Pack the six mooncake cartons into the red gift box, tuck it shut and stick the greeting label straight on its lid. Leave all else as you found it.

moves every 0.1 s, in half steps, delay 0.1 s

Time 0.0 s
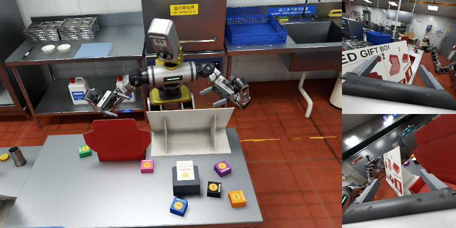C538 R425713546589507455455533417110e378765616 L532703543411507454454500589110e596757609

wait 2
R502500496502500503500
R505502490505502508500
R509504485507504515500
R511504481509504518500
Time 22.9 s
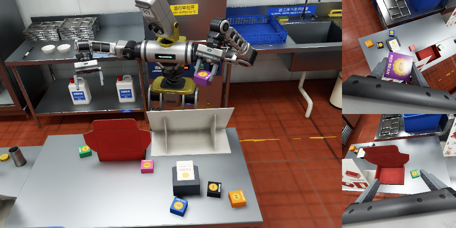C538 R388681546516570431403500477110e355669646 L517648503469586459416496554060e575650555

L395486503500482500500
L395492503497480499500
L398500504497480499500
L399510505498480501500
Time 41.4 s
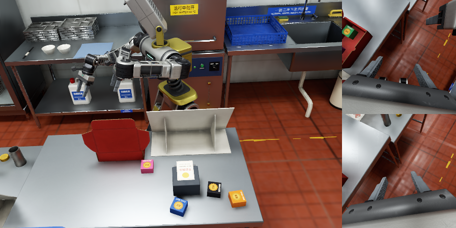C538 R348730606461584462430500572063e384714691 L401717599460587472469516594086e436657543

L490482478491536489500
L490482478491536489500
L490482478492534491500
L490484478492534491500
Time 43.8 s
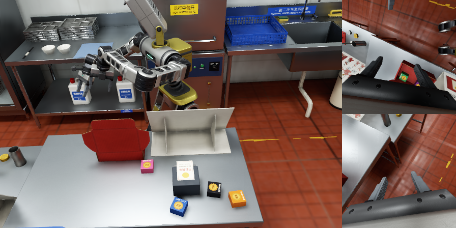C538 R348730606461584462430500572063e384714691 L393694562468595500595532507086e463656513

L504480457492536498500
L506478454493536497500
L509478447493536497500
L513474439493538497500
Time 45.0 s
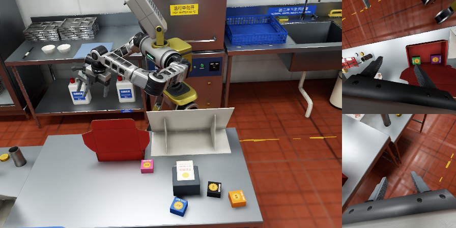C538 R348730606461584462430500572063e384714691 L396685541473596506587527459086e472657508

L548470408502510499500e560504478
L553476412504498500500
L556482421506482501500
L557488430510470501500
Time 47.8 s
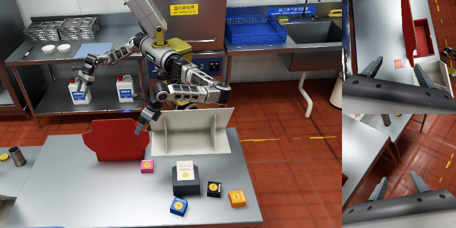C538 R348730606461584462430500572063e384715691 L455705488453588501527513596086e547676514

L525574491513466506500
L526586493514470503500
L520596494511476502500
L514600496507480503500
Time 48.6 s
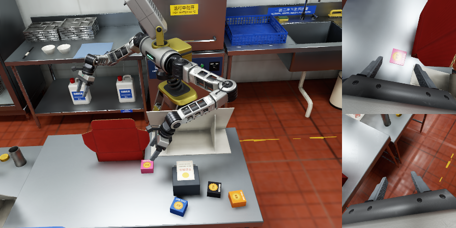C538 R348730606461584462430500572063e384715691 L462739486448586497494500600086e553677520

L502504499
hold
hold
L493528500500504500500
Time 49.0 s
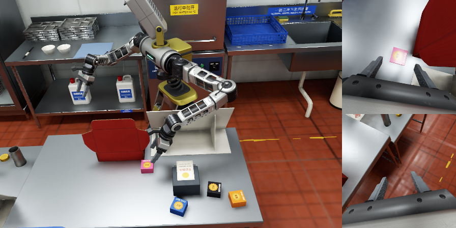C538 R348730606461584462430500572063e384715691 L463741486448586496493500600086e553677520

L486558500500508500500
L486570500500508500500
L493568500
L497562499500502500500
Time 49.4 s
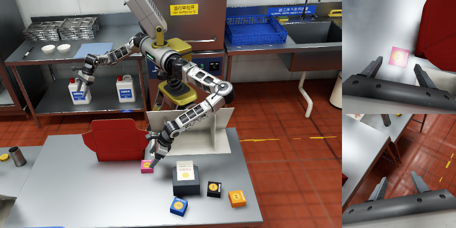C538 R348730606461584462430500572063e384715691 L460753486448586499498500600086e547677514

L500552500
L500530500
hold
hold
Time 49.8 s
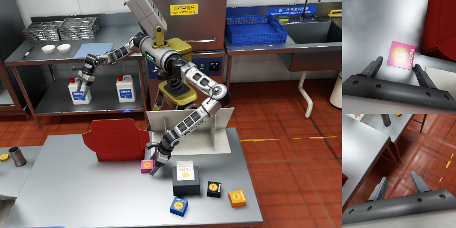C538 R348730606461584462430500572063e384715691 L460763486448586499498500600086e544677512

L500500500500500500460
L500500500500500500460
L500500500500500500460
L500500500500500500490
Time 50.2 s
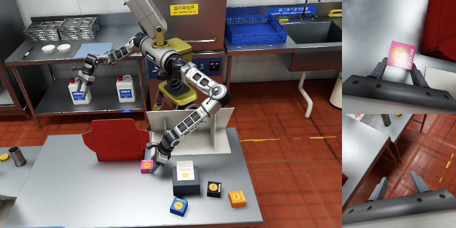C538 R348730606461584462430500572063e384715691 L460763486448586499498500600059e544677512

L500494500500500500490
L499468498500500500490
L499442491500496500500
L502446466501482497500
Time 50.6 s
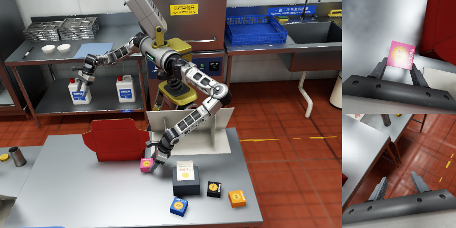C538 R348730606461584462430500572063e384715691 L460758485448586499498500600059e545677513

L502462440504470495500
L499472427505464497500
L497472428505462497500
L498470430504464495500
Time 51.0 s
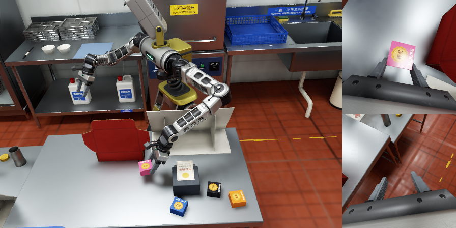C538 R348730606461584462430500572063e384715691 L460749472452587490475497597059e545677513

L498468430502464496500
L495464432503462498500
L494458435503462498500
L491450437502464496500
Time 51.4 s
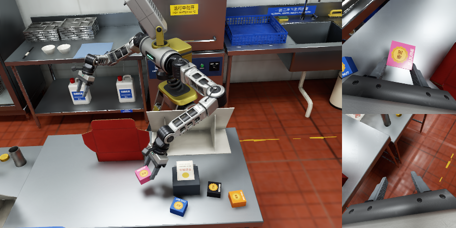C538 R348730606461584462430500572063e384715691 L459740455460589479445495584059e538676509

L485438443503464498500
L480422458503468498500
L475410476500474500500
Re500500500 L469404501498486501500e477480491
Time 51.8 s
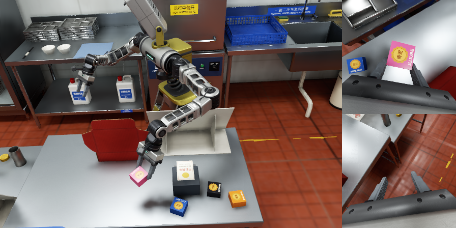C538 R348730606461584462430500572063e384715691 L456726446466590473428494569059e532675506

L467406523496496500500
L466408543494506502500
L467416557496514500500
L467420564494520502500
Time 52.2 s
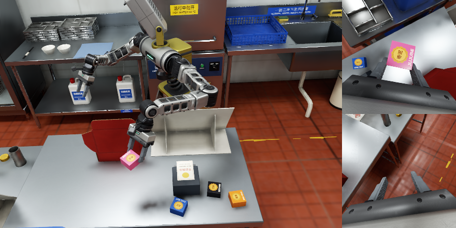C538 R348730606461584462430500572063e384715691 L448706452466589470428496569059e529672504

L467426571494524502500
L469428574495524503500
L470430572495524503500
L474434559494518502500
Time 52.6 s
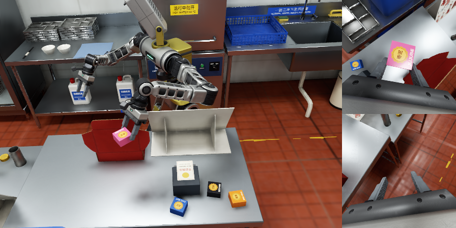C538 R348730606461584462430500572063e384715691 L441687470458586472442499582059e527669504

L478444543497512502500
L486468523498506501500
hold
hold
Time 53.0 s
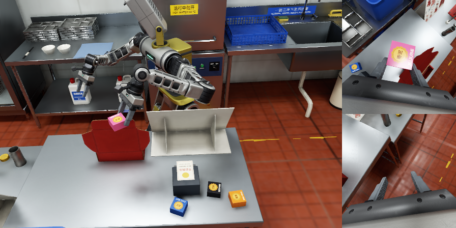C538 R348730606461584462430500572063e384715691 L438679476457586473447500585059e524666503

hold
hold
B500500493
B500500479
L497498502500502500500 B500500465
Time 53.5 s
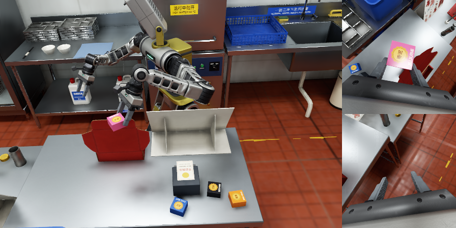C538 R348730610460584463433500574063e386715694 L434680477456586474449500586059e521666502

R499500503 B500500452
R499500503 B500500442
L498500501 B500500435
B500500431
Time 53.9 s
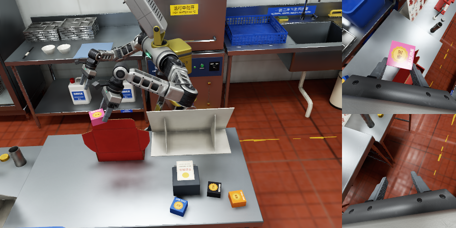C538 R347730630455584469444500583063e395715705 L412679486452586481463500593059e505666498

B500500430
R501500502 B500500432
B500500437
R500500500 B500500445
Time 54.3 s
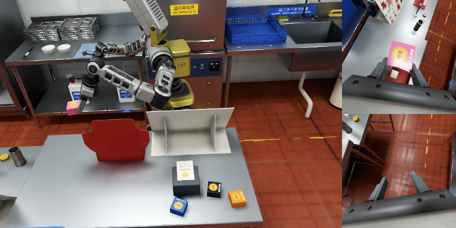C538 R351730660449584479463500593063e413715723 L383679505449586492484500599059e477666497

B500500456
R499500498 L502498499 B500500469
B500500483
R500500496 L502500496 B498500497
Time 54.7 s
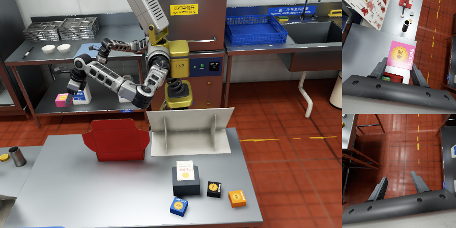C538 R355730676447584486475500597063e428715731 L369679518449586498496500600059e458666499

L502500496 B492500512
B483500527
L506498498 B473499541
R502498499 L506498498501498502500 B465498552
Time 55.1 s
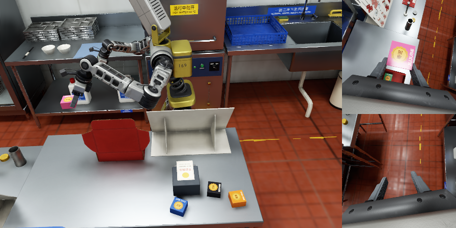C538 R359730666449584482468500595063e427715728 L384680510449586494489500599059e474666498

R502498499 B459498560
L503498501 B455497567
R502498499 B453497571
L503498501 B453497571
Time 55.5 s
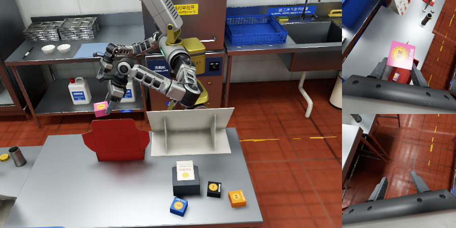C538 R373730643453584472449500586063e428715717 L430679495451586484468499595059e521667502

R500500500 B455497567
B459497562
B465498554
L496500500 B472499543
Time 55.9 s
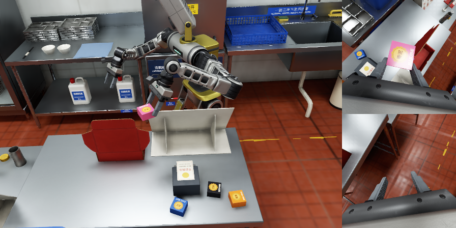C538 R389730625459584464435500576063e429715709 L471679490454586476452499588059e554667511

R498502501 B481499530
R497502502 B490500516
R495502503 L494500502
R498502501
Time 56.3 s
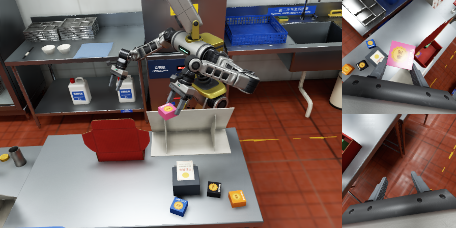C538 R397730619462584461429500570063e431715704 L489679490456586472445499584059e575667519

hold
L500500500
hold
hold
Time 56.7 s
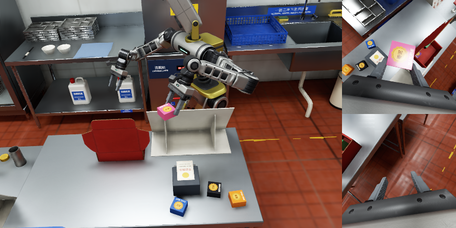C538 R397730619462584461429500571063e431715704 L488679490457586472445500584059e574666519

hold
L479500518500492500500
L454500536500484500500
L437504554501480497500
L431508563501478497500
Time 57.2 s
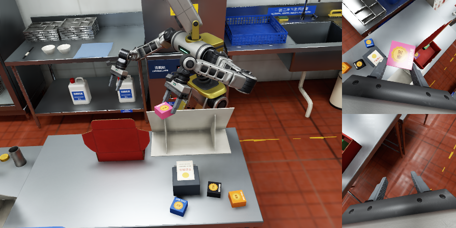C538 R397730619462584461429500571063e431715704 L483679494458586470440500580059e570665518

L431510566500478500500
L429514567502478499500
L427518564502476499500e411470505
L426524559502474499500
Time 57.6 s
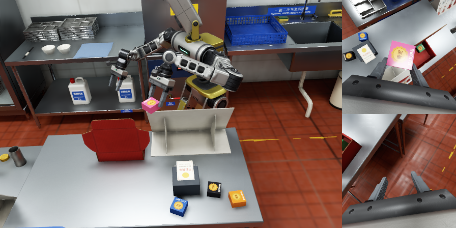C538 R397730619462584461429500571063e431715704 L465683510467587463426500567059e548658517

L427528556501474502500
L426536552501472502500
L426544545500470500500
L428552536500470500500
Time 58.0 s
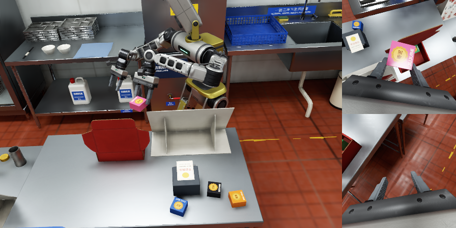C538 R397730619462584461429500571063e431715704 L451689521474587458415500552059e532656520

L430562524498470501500
L437570512498470501500
L443578501498470501500
L450584489498472501500
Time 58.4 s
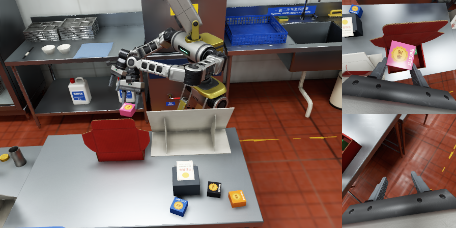C538 R397730619462584461429500571063e431715704 L435702527485587453405500531059e511660528

L459588481498474501500
L466590477497476502500
L472592475497480502500
L477592475498484501500
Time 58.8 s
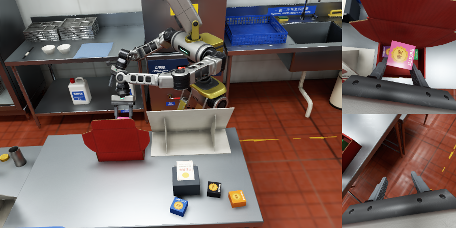C538 R397730619462584461429500571063e431715704 L425724523496586449400500508059e497673538

L484580482498488501500
L489562490498492501500
L495536496
L498514497
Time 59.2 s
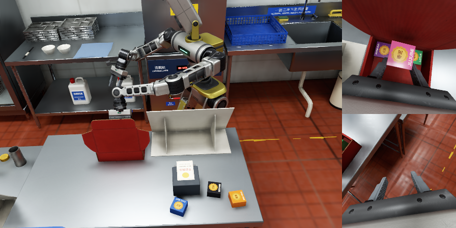C538 R397730619462584461429500571063e431715704 L422740520500586449400500500059e492680543

hold
hold
hold
L500522500
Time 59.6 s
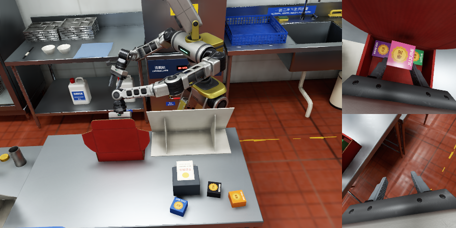C538 R397730619462584461429500571063e431715704 L421741520500586448400500500059e492681543

L498544501
L497554502
L498552501
L500546500500500500500
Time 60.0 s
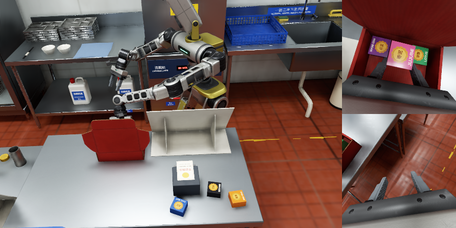C538 R397730619462584461429500571063e431715704 L421752520500586449400500500059e491687546

L500538500
L500536500
L500532500
L500520500
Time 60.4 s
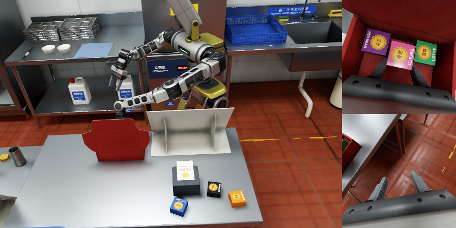C538 R397730619462584461429500571063e431715704 L421760520500586449400500499059e490691549

hold
L501500502
hold
hold
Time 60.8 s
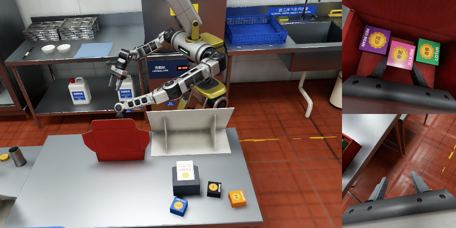C538 R397730619462584461429500571063e431715704 L421762520500586449400500500059e490692550

L500498500500500500510
L500500500500500500504
L500500500
hold
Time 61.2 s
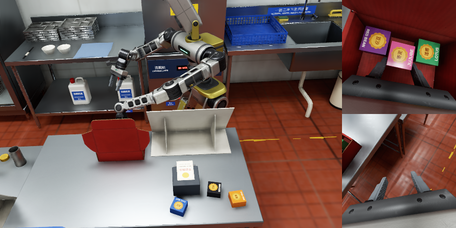C538 R397730619462584461429500571063e431715704 L421761520500586449400500499063e490692550

L498496501
L500472500
L500444500
L500420500
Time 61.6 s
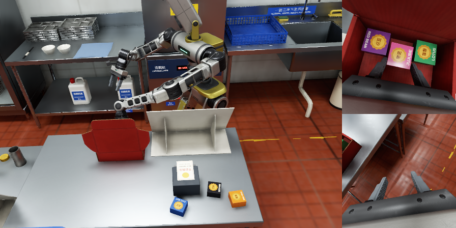C538 R397730619462584461429500571063e431715704 L421757520500586448400500500063e490691549

L500404500502500499500
L505398497503502498500
L509400499505504497500
L514400496508504497500e517442478
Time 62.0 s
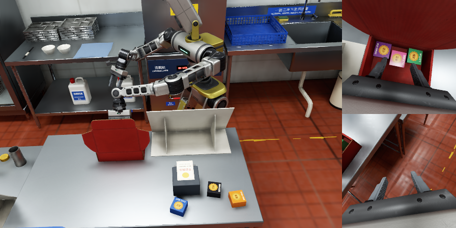C538 R397730619462584461429500571063e431715704 L422736520500587450400501501063e492680543

L522402493508504497500e524440475
L529404489508506497500
L535408485510506496500
L544414479510504496500
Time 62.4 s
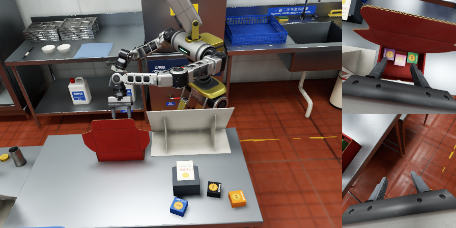C538 R397730619462584461429500571063e431715704 L428711517500590456400503506063e500665535

L552420474508504497500
L561430466508504497500
L570440460508502497500
L576452456506502498500
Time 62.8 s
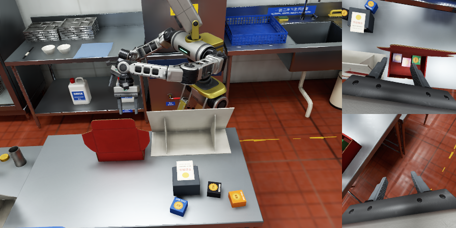C538 R397730619462584461429500571063e431715704 L439697511500592461400504509063e509659530

L582464454504500500500
L585476451
L585488448502498499500
L587500447
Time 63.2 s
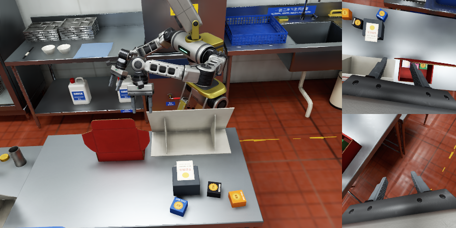C538 R397730619462584461429500571063e431715704 L460690499500593463400503509063e530657520

L587508447499496498500
L587514447
L585520448499496498500
L585526448497494499500
